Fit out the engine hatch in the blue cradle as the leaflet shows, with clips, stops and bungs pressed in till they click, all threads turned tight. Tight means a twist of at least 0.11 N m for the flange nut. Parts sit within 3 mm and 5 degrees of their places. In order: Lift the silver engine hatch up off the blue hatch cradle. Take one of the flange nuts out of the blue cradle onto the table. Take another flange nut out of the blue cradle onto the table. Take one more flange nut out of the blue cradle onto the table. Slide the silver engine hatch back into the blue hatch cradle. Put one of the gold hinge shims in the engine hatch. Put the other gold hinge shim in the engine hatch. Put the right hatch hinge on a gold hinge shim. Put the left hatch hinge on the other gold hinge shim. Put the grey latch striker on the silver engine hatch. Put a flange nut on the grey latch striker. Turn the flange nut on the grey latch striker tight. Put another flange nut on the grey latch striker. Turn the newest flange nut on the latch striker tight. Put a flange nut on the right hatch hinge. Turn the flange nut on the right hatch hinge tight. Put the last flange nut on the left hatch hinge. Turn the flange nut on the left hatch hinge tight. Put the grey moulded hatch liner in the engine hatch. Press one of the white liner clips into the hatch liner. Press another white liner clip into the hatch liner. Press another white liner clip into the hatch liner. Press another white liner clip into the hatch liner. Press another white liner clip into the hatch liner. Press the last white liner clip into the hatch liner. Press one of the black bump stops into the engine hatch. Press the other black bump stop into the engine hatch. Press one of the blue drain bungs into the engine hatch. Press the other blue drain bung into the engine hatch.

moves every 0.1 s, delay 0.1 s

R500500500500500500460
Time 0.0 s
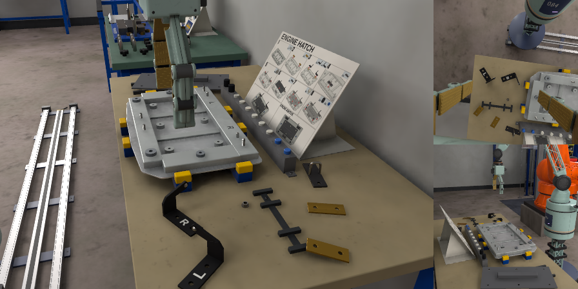C528 R481566410500600500472500596176e404392417

R499500505500499500460
R498501512500498500460
R496502527500496500500
R494503542500494500460
R492503556500495500460
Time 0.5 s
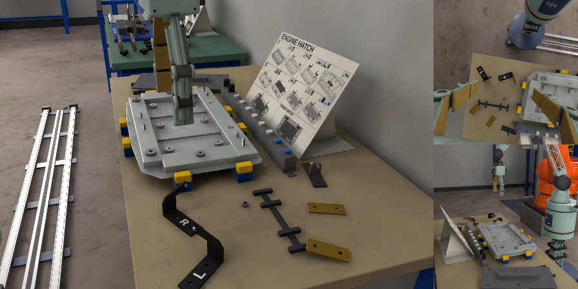C528 R480566418500600500468500595145e404392420

R492503563501497500460
R491503566501498500460
R490503567502499500473
R490504568
R491504567
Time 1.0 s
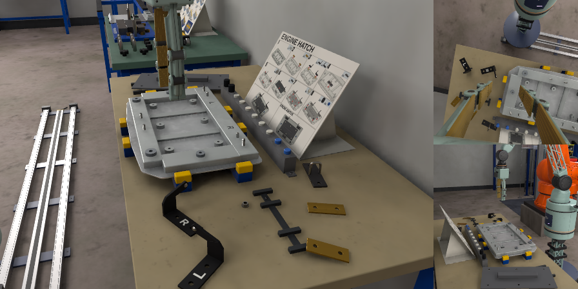C528 R475568454501600497464503593082e402392439

R491504568
R490504567
R491504567
R491504567503501501500
R490504567
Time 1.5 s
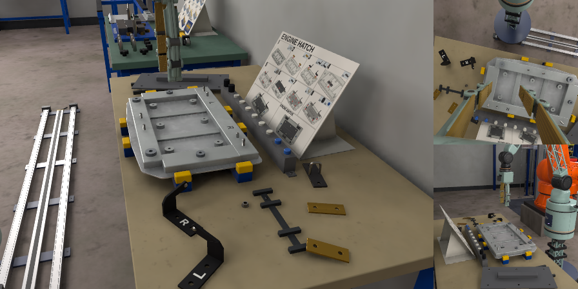C528 R470570488501600497464503593082e402395457

R491504567503501501500
R491504568504502501500
R491504568503503501500
R491504567503503500500
R491504568503503500500
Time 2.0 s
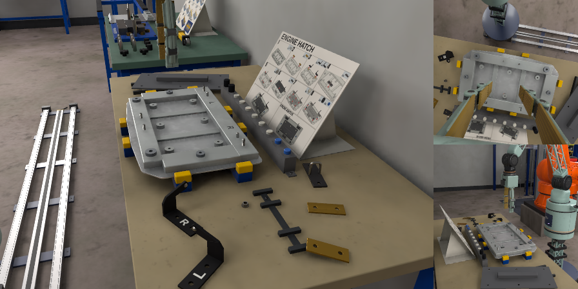C528 R465572519500600497468503595082e402399472

R491504567503503500500
R491504568503504501500
R491504567503504501500
R492504567503503500500
R492504562
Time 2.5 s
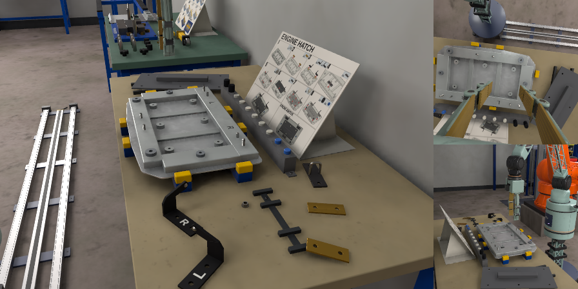C528 R460574554500600497474503596082e402407491

R493503553503499500500
R495502540
R497501526503498500500
R499501514
hold
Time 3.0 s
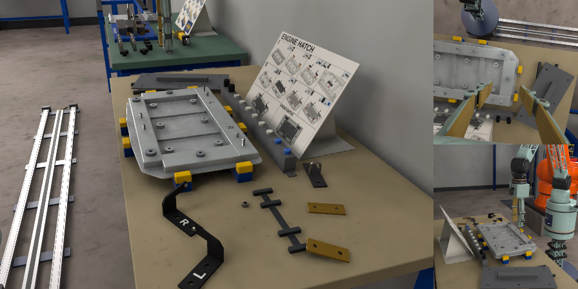C528 R457575576500600498472502596082e401415506

hold
hold
hold
hold
R500502500
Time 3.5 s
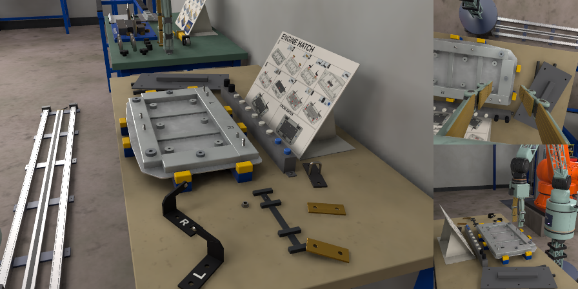C528 R457575576500600500472500596082e401415505

R500507500e500507500
R500514500e500515500
R500520500e500521500
R500525500e501523501
R500527500e502524502
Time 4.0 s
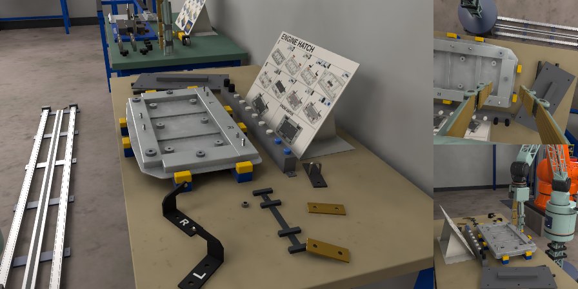C528 R457582576500600500472500596082e401420505

R500525500e501523501
R500521501e500522500
R500520500e500522499
R500523500e501523500
R500523500e501522500
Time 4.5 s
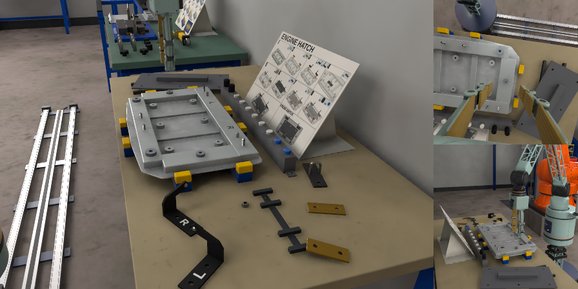C528 R457595576500600500472500596082e401434506

R500521500e500521500
R500521500e500521500
R500520500e500521499
R500522500e500522500
R500520500e500521499
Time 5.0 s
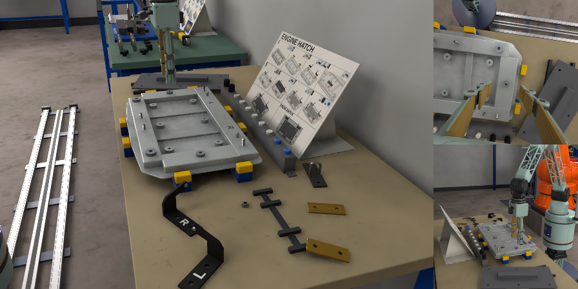C528 R457607576500600500472500596082e401445506

R500516500e499519498
R500509500e498514497
R500503500e499506498
hold
hold
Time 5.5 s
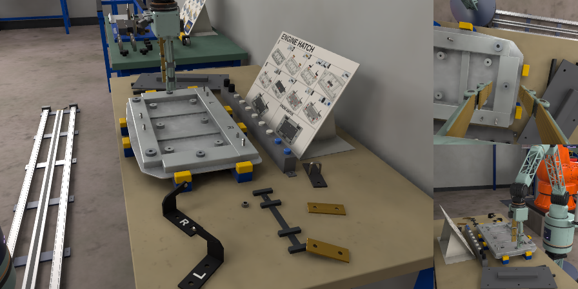C528 R457611576500600500472500596082e401451505

hold
hold
R500507500
R500515500
R500523500
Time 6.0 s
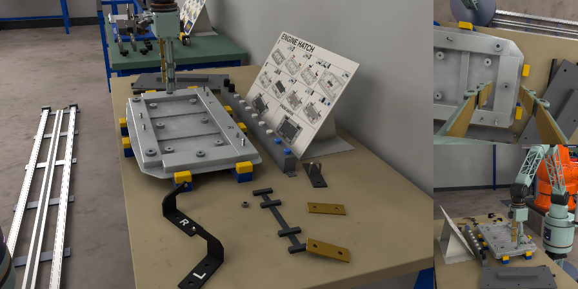C528 R457614576500600500472500596082e402452506

R500524500
R500521500
R501515500
R500507500
hold
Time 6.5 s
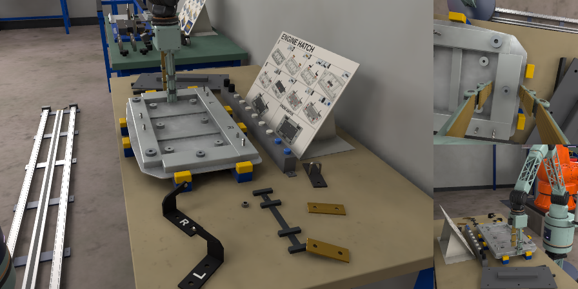C528 R457623576500600500472500596082e404456509

hold
R500500500500500500468
hold
hold
hold
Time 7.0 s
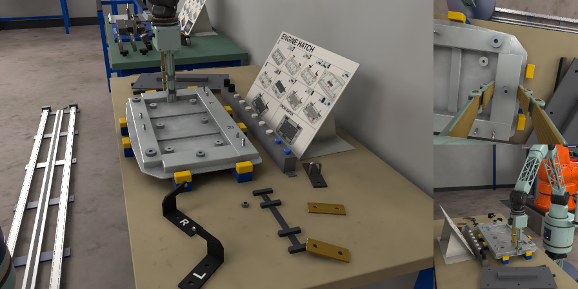C528 R457623576500600500472500596065e405456509

R500501500
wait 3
R500497500501500501500
R500493499502500501500
R500486499503500501500
R501480499505500501500
R502478499505500501500
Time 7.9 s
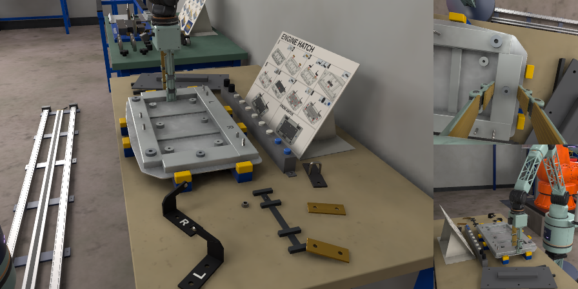C528 R457621576499600502472498596065e404455508

R501481500504500501500
R500481503
R498483508502500501500
R496487517
R493493525
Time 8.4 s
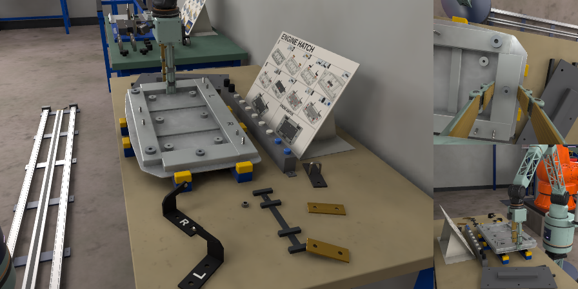C528 R457614578497600507472493596065e403451504

R490494534
R489493539
R487493545
R486493548
R485493552502499499500
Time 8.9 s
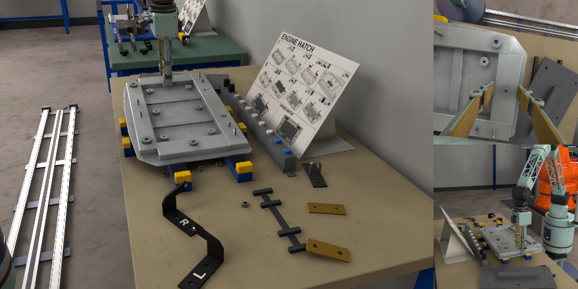C528 R451614597496600506473494596065e400458515

R486493549
R487494547
R488496544
R489494538
R491494530
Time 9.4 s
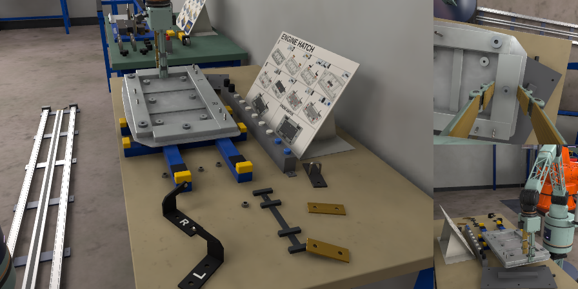C528 R445613617498600505472495596065e397465526

R494493521
R496494514
R498498507
R499501503501500500500
R499503501
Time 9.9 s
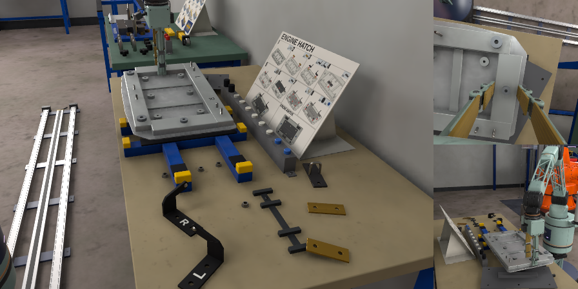C528 R443614625498600505472494596065e396470531

R499502501500500500500
R500499501
R500497501501500500500
hold
R500497500
R500502500501500500517
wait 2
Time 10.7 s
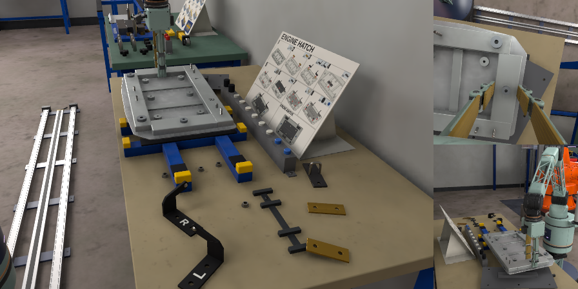C528 R443616626498600504472495596065e396471533

hold
hold
hold
hold
hold
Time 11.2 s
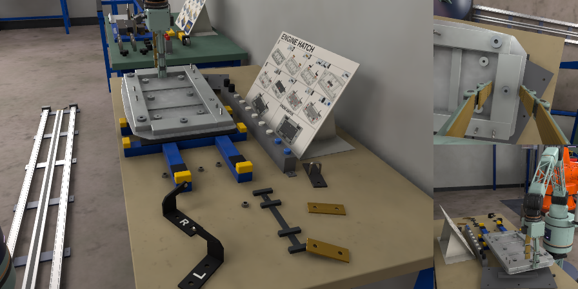C528 R443616626498600505472495596082e396471533

R500492500
R500482500500500500460
R501465498500500500460
R502454494500500500460
R507450481499500500460
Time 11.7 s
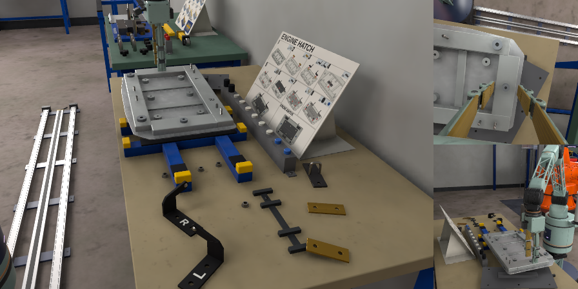C528 R443607625498600506472494596064e395468530

R513457467499500500471
R519471452499499500500
R523482442499498501500
R524493437498498501500
R525500436498498500500
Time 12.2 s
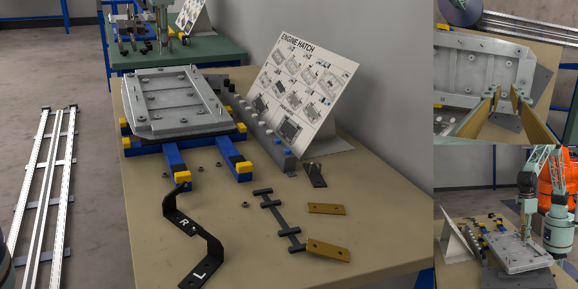C528 R453590600499600506470494595028e395451509

R525504436498498500500
R525506435497498500500
R525507435
R525506436
R526506435497500500500
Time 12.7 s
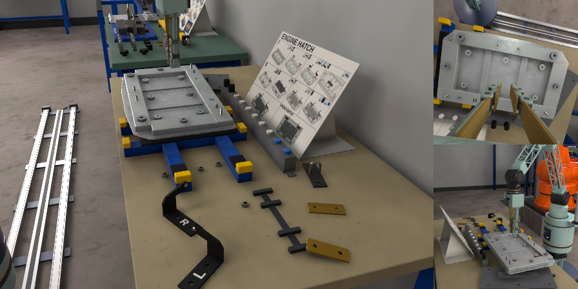C528 R464592571499600505468494594028e399444495

R525507436
R524507436497500499500
R525506435497500499500
R525506436
R525506436497500499500
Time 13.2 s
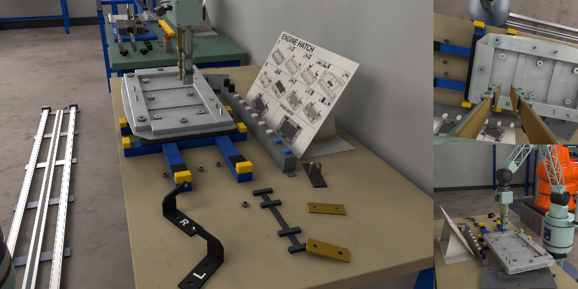C528 R477595538499600504467495594028e404439478

R525507436497501499500
R525507436
R525508436497501499500
R525510436496501499500
R525515438496502499500
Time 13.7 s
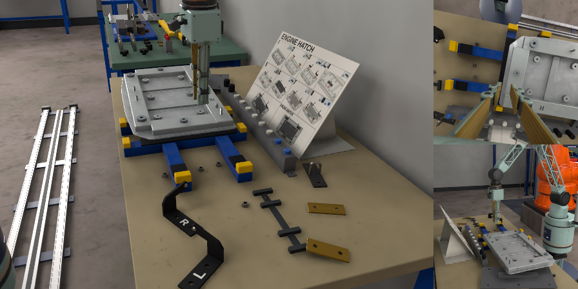C528 R491599502499600503468497595028e412437460

R524521439
R521532445497502499500
R518541454497502499500
R512547470497502499500
R506544484
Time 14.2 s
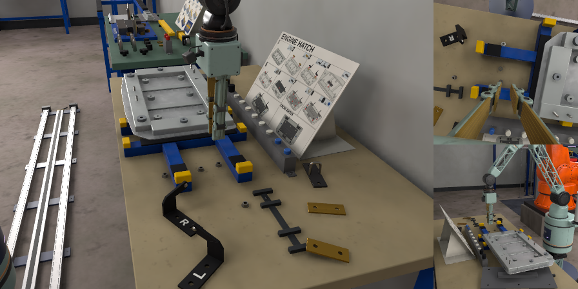C528 R501616477498600502471498596028e427444452

R502535495
R501523499
R500510501
hold
R500500500
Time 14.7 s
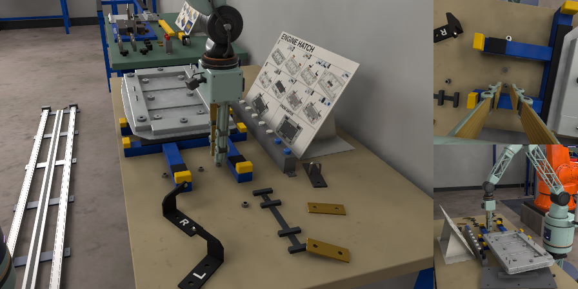C528 R502627475499600500472500596028e433449454

hold
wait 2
R498503499500497500493
R496506498500493500500
R495510498500489500500
R496511499500489500500
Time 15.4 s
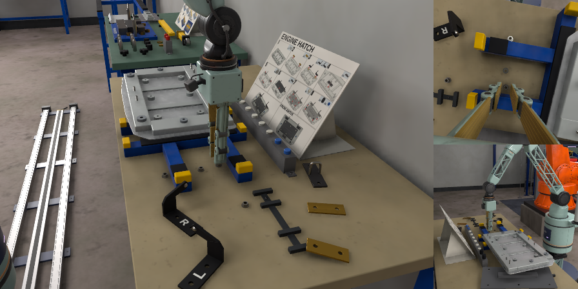C528 R501628475500600500465500594021e434449454

R498511500500493500500
R500509500
R500506500
hold
hold
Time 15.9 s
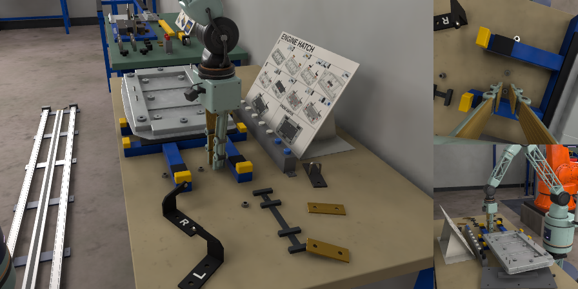C528 R500633475500600500457500591021e436451455

R500500500500500500479
hold
hold
hold
hold
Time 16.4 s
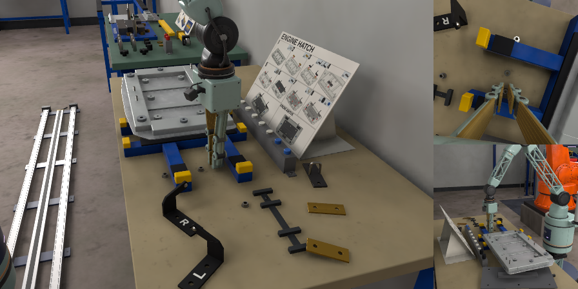C528 R500632475500600500457500591012e435451455

hold
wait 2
R500493500
R500484500
R500468499
R500458497
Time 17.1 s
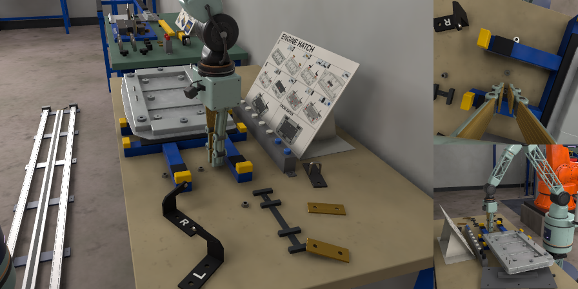C528 R500628475500600500458500591012e431447453

R500458489500502501500
R501469479500504501500
R502489464500506501500
R501503453500508501500
R501520445500509500500
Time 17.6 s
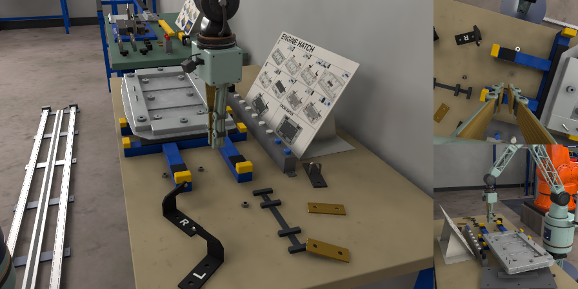C528 R500613464500600500463500593012e424441443

R501528444499509500500
R501532449498509500500
R501530458498508500500
R500526474
R500522488498502499500
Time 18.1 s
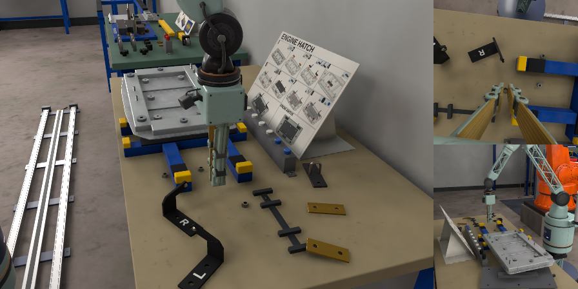C528 R501626441499600502477498597012e433445432

R499515497
R500508500
R500503500
hold
hold
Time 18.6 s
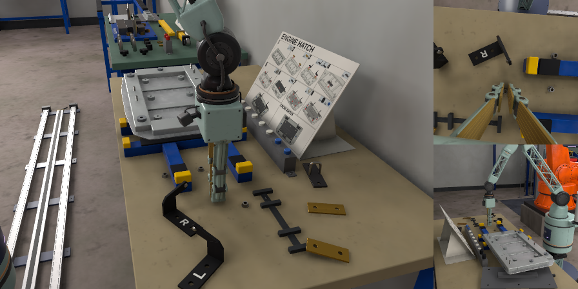C528 R501632437500600500478500598012e437448432

R500501500500500500510
R500501500500500500509
hold
hold
hold
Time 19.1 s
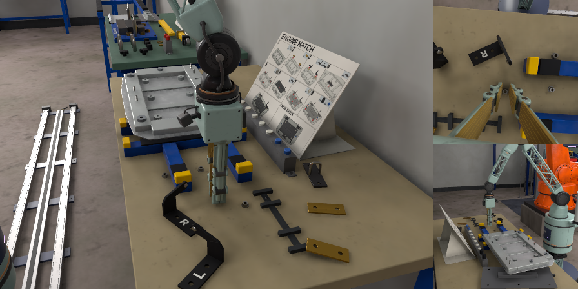C528 R501633437500600500478500598021e437449432

hold
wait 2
R501493500
R500483502500499500507
R497470509500497500500
R493463518500494500500
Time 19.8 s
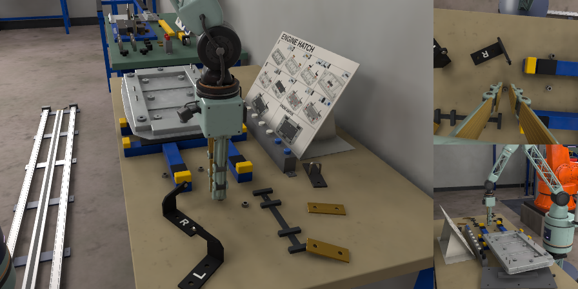C528 R500626439500600500477500597024e433445432

R489465533500490500500
R484475545500487501500
R481490554500485501500
R481503555500485501500
R484517545501487501500
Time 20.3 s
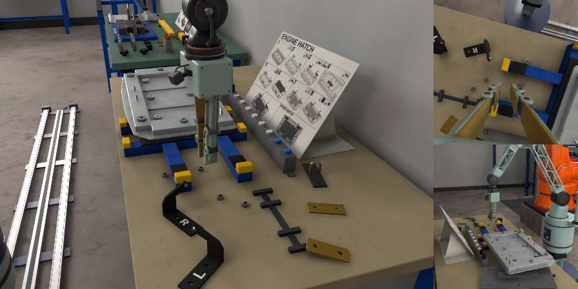C528 R493615458501600499458501591028e422439441

R489528531501491501500
R494527515502495501500
R497521507
R500510501
hold
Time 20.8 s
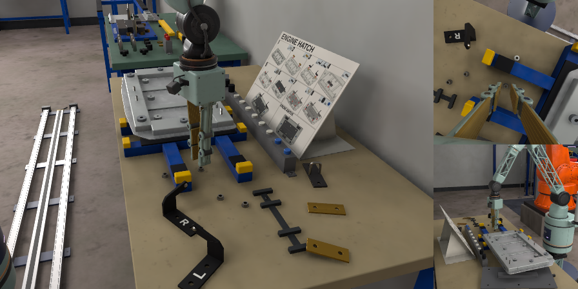C528 R489626470500600499448500585028e427444451

hold
hold
hold
R499503500500497500500
R500505500500494500500
